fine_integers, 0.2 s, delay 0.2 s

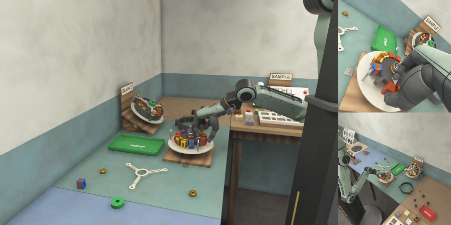R 199 356 98, 9 9 -99, 63 76 12, 21, tips 20 28 149, 20 84 150, 8 52 85, -13 49 76. Base. Camera -690 608 512, 94 -11 -32, -12 -99 0
19912,35619,9780,10483,29031,1745,2114,1952,2784,14888,1974,8404,14964,824,5213,8529,-1336,4934,7623,0,0,0

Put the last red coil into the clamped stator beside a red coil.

19927,35967,10559,10497,29039,1690,2247,1952,2984,14888,1918,8956,14968,824,5213,8829,-1341,4796,7890,2,0,0
